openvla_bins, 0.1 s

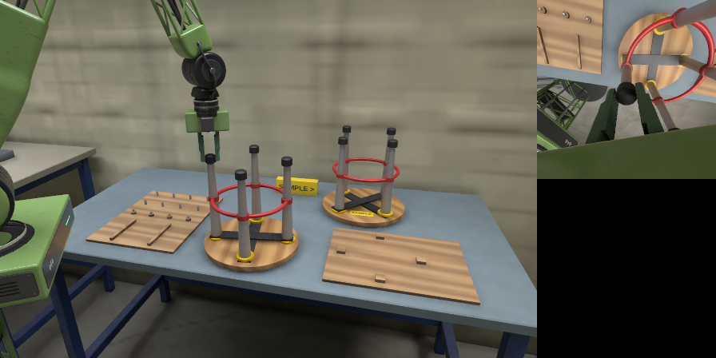R -159 -50 1019, 1 93 37, 99 -7 14, 28. Base. Camera 584, -2 -93 -37

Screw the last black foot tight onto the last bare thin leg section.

128 128 128 129 157 141 0 128 128 128
